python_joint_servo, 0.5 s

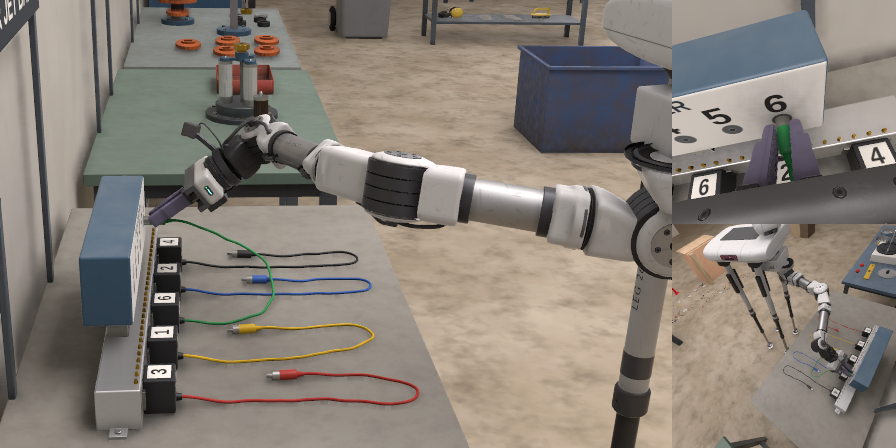R joints 26 96 100 59 133 70 -81, 794 -587 142, 78 -21 -59, -26 -96 0, 14. Torso joints 588. Base. Camera 1155 1042 760, -36 -86 -35, -93 38 3
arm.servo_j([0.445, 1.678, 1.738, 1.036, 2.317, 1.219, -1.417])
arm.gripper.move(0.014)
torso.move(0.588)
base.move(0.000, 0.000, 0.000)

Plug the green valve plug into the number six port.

arm.servo_j([0.443, 1.678, 1.738, 1.040, 2.317, 1.220, -1.419])
arm.gripper.move(0.029)
